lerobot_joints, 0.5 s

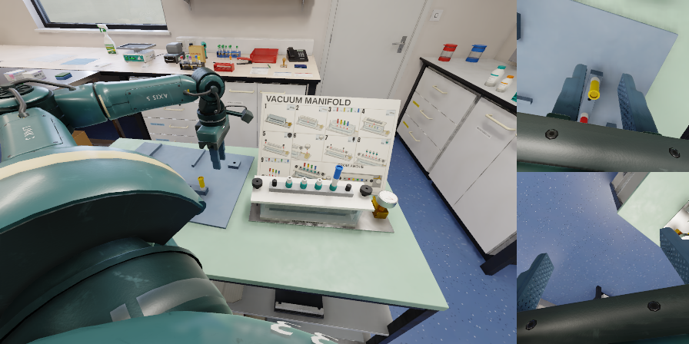R joints 151 25 -119 87 -38 97 -130, 397 -126 442, 0 0 -100, 0 100 0, 110. L joints 75 97 -75 109 -88 89 -40, 332 493 149, 0 0 -100, -79 -61 0, 34. Torso joints 474. Base. Head 47 40. Camera 87 63 512, 52 56 -64, 74 -68 0
{"right_j1.pos": 150.8, "right_j2.pos": 25.4, "right_j3.pos": -119.3, "right_j4.pos": 86.8, "right_j5.pos": -37.8, "right_j6.pos": 97.5, "right_j7.pos": -129.6, "right_grip.pos": 100, "left_j1.pos": 74.6, "left_j2.pos": 96.7, "left_j3.pos": -74.6, "left_j4.pos": 109.1, "left_j5.pos": -88.2, "left_j6.pos": 89.3, "left_j7.pos": -39.7, "left_grip.pos": 31, "t1.pos": 474.3, "forward.pos": 0.0, "left.pos": 0.0, "turn_left.pos": 0.0, "pan.pos": 47.4, "tilt.pos": 40.1}

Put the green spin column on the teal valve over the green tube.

{"right_j1.pos": 150.7, "right_j2.pos": 25.4, "right_j3.pos": -119.3, "right_j4.pos": 86.9, "right_j5.pos": -37.9, "right_j6.pos": 97.4, "right_j7.pos": -129.6, "right_grip.pos": 100, "left_j1.pos": 73.7, "left_j2.pos": 110.7, "left_j3.pos": -83.9, "left_j4.pos": 98.1, "left_j5.pos": -85.6, "left_j6.pos": 80.3, "left_j7.pos": -67.1, "left_grip.pos": 31, "t1.pos": 474.7, "forward.pos": -0.1, "left.pos": 0.1, "turn_left.pos": 0.0, "pan.pos": 47.2, "tilt.pos": 40.0}
